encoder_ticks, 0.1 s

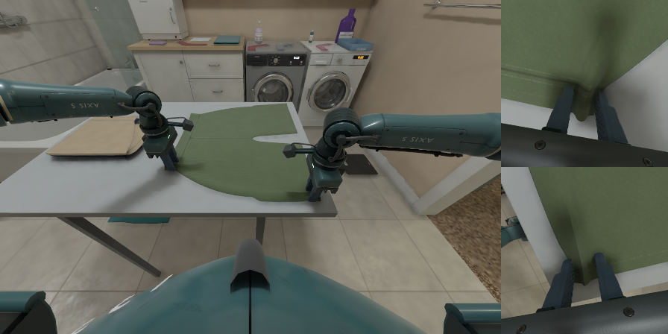R joints 98 48 -102 119 -89 81 -17, 391 -171 814, 1 1 -100, 100 -5 1, 27. L joints 110 43 -123 91 -75 71 -49, 509 255 815, 2 0 -100, -100 0 -2, 27. Torso joints 266. Base. Head 0 45. Camera 110 0 1196, 71 0 -71, 0 -100 0
3159,2594,882,3403,1031,2967,1856,27,3302,2539,649,3079,1192,2854,1487,27,266,0,0,2048,2047,2559

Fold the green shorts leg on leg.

3157,2594,882,3398,1036,2969,1851,22,3298,2536,649,3073,1196,2856,1483,21,265,0,0,2048,2048,2559
